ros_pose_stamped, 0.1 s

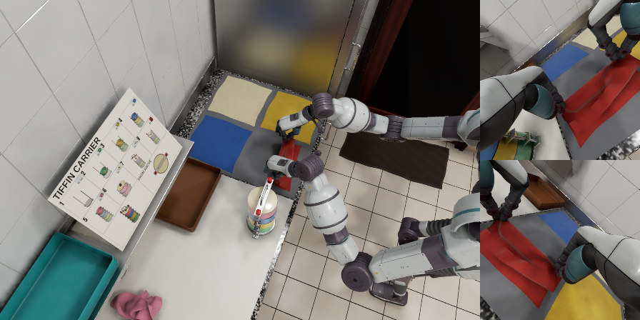R 814 -96 70, 7 1 -100, 94 34 7, 0, tips 19 49 151, 26 60 154, 5 60 153. L 788 103 70, 8 0 -100, -99 13 -8, 0, tips 19 -52 153, 28 -62 155, 5 -63 155. Base. Camera 622 889 1519, 20 -47 -86, -92 -39 0
right_pose: {position: {x: 0.8142, y: -0.0957, z: 0.0704}, orientation: {x: 0.573, y: 0.819, z: 0.023, w: 0.025}}
right_gripper: {position: 0.0000}
right_thumb: {thumb_x: 0.0188, thumb_y: 0.0487, thumb_z: 0.1512}
right_index: {index_x: 0.0264, index_y: 0.0599, index_z: 0.1538}
right_middle: {middle_x: 0.0053, middle_y: 0.0596, middle_z: 0.1531}
left_pose: {position: {x: 0.7879, y: 0.1033, z: 0.0701}, orientation: {x: -0.657, y: 0.753, z: -0.027, w: 0.028}}
left_gripper: {position: 0.0000}
left_thumb: {thumb_x: 0.0189, thumb_y: -0.0517, thumb_z: 0.1532}
left_index: {index_x: 0.0278, index_y: -0.0621, index_z: 0.1546}
left_middle: {middle_x: 0.0054, middle_y: -0.0625, middle_z: 0.1552}
base: {forward: 0.0000, left: 0.0000, turn_left: 0.000}

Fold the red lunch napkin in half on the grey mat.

right_pose: {position: {x: 0.8023, y: -0.0962, z: 0.0933}, orientation: {x: 0.573, y: 0.818, z: 0.028, w: 0.034}}
right_gripper: {position: 0.0005}
right_thumb: {thumb_x: 0.0238, thumb_y: 0.0664, thumb_z: 0.1449}
right_index: {index_x: 0.0282, index_y: 0.0445, index_z: 0.1476}
right_middle: {middle_x: 0.0062, middle_y: 0.0545, middle_z: 0.1503}
left_pose: {position: {x: 0.7765, y: 0.1019, z: 0.0932}, orientation: {x: -0.657, y: 0.753, z: -0.031, w: 0.037}}
left_thumb: {thumb_x: 0.0245, thumb_y: -0.0763, thumb_z: 0.1433}
left_index: {index_x: 0.0288, index_y: -0.0465, index_z: 0.1480}
left_middle: {middle_x: 0.0066, middle_y: -0.0528, middle_z: 0.1499}
base: {forward: 0.0001, left: 0.0001, turn_left: 0.000}
